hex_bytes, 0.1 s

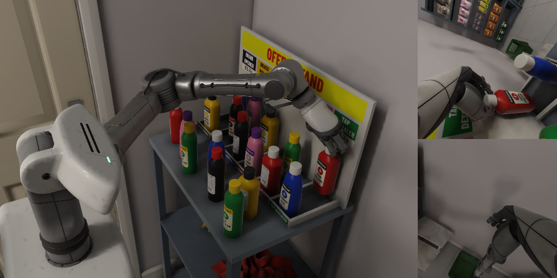R 388 391 166, 0 100 0, 89 0 45, 104, tips 9 -10 133, 25 112 135, 7 113 135, -11 113 131. L 334 629 856, 48 85 22, -42 0 91, 23, tips 15 -31 134, 26 -69 135, 6 -70 135, -11 -46 60. Base. Camera 826, 0 58 82, 100 0 0

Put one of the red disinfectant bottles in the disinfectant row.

800800800800800800000800800800800800800800800800800800800800800800800800800ED5800800800800800800800800800800800800800800800
